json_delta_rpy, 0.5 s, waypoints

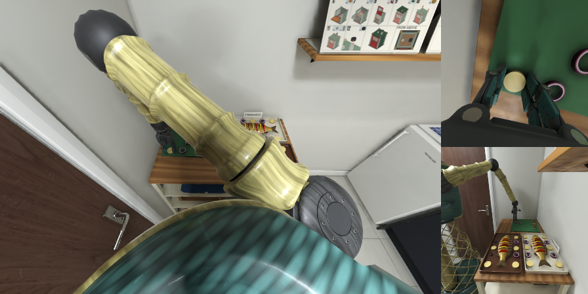R 780 -194 32, 1 1 -100, -65 -76 -1, 41. Base. Head -40 51. Camera 109 -50 789, 49 -41 -77, -65 -76 0

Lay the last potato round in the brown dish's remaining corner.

{"arm": {"position": {"x": -29.1, "y": -16.5, "z": 37.8}, "grip": 0.35}}
